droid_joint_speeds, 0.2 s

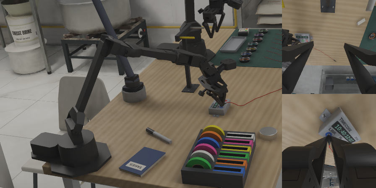R joints 51 32 82 1 45 -2, 408 -33 44, 22 29 -93, -80 60 0, 7. L joints 50 11 70 1 100 53, 320 155 250, -2 1 -100, -6 100 1, 66. Camera 1030 -1489 844, -51 76 -42, 86 50 -14

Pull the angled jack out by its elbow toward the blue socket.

[0.00, 0.02, 0.01, 0.00, -0.03, 0.00, 0.95, 0.00, 0.00, 0.00, 0.00, 0.00, 0.00, 0.00]
